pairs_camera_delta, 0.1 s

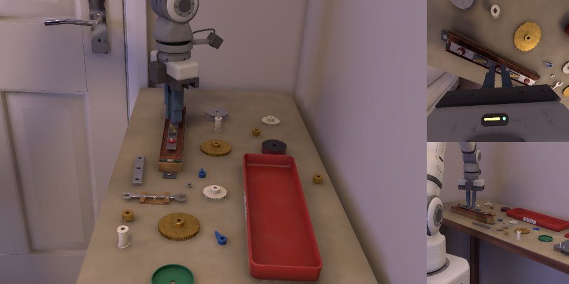R -80 -56 925, -5 88 47, 55 41 -73, 13. Base. Camera 444, 5 -88 -47

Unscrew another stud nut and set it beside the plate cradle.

position x=+0 y=-1 z=+0 rotation rx=-1.4 ry=+27.0 rz=+14.2 | base forward=+0 left=+0 turn_left=+0.0
